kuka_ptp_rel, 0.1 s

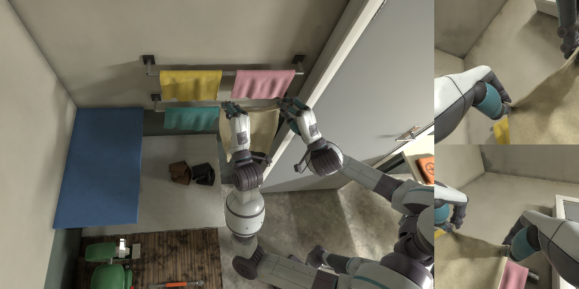R joints 74 12 -41 127 -36 -84 38, 695 -30 1498, 95 -21 -25, 24 -6 97, 0, tips 20 47 154, 27 65 155, 6 62 153. L joints 65 18 -10 111 33 -41 5, 819 118 1497, 87 -42 -26, -23 12 -97, 0, tips 16 -44 153, 26 -63 155, 5 -61 155. Torso joints 525. Base. Camera 500 587 2227, 29 -40 -87, -71 -70 8

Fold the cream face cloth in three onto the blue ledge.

R: PTP_REL {A1 0.05, A2 0.00, A3 -0.04, A4 -0.05, A5 0.00, A6 -0.01, A7 0.03}
R: GRIP(0.5)
